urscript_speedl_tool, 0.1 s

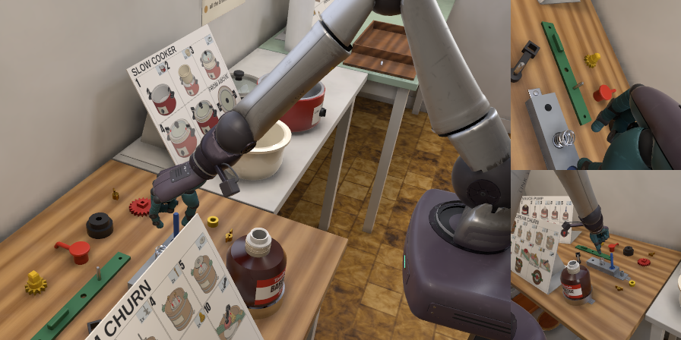R -115 662 776, -4 99 13, -97 -1 -22, 20, tips 15 22 124, 15 71 126, 7 44 74, -10 41 66, -22 39 60. Base. Camera 795, 4 56 83, 100 -7 0

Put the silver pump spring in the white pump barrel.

speedl(in_tool([0.015, 0.050, 0.103, -0.08, -0.16, -0.63]), a=5)
rq_move(200)
set_thumb([0.000, 0.000, 0.000])
set_index([0.000, 0.000, 0.000])
set_middle([0.000, 0.000, 0.000])
set_ring([0.000, 0.000, 0.000])
set_little([0.000, 0.000, 0.000])
set_base([0.000, 0.000, 0.00])
